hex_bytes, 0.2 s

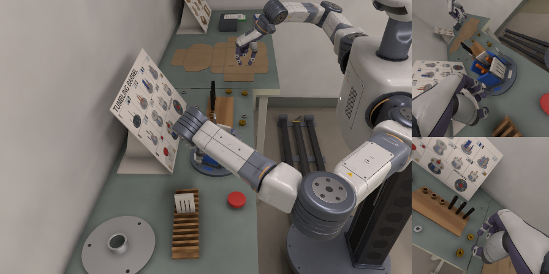R 130 597 1200, -1 100 0, -100 -1 9, 12, tips 15 28 124, 15 66 126, 7 43 74, -10 40 66, -21 39 59. L -48 635 685, -13 99 4, -17 1 -99, 18, tips 15 -30 124, 24 -63 125, 7 -63 125, -10 -40 66, -21 -39 60. Base. Camera 771, -3 63 77, 100 5 0

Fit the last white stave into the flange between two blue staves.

800800800800800800E1F80080080080080080080080080080080080080080080077FA3A80E7DD7EB717D00800800800800800800800800800800800800800800800800800800
